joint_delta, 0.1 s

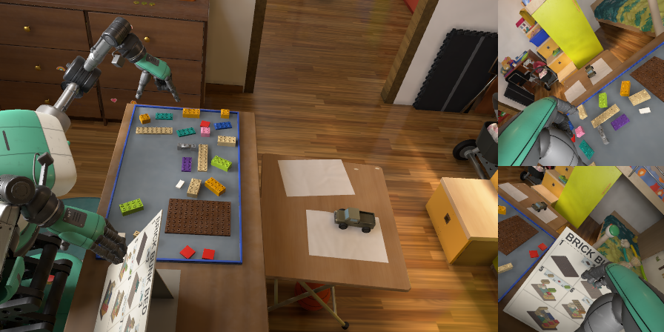R joints 160 62 -68 118 -75 112 -120, 423 -206 1032, 0 0 -100, 100 0 0, 96, tips 15 -12 123, 21 106 124, 4 106 125, -13 107 122, -28 104 102. L joints 156 73 -73 105 95 -107 33, 494 334 1030, 0 0 -100, -100 0 0, 72, tips 15 12 123, 16 -105 124, 6 -44 75, -10 -40 67, -22 -39 64. Torso joints 25. Base. Camera 648 -717 1821, 10 70 -71, 99 -3 11

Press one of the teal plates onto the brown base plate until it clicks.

L499501500496501502492494t500496501i499509501m500500500r500500500l501500496 B500500500
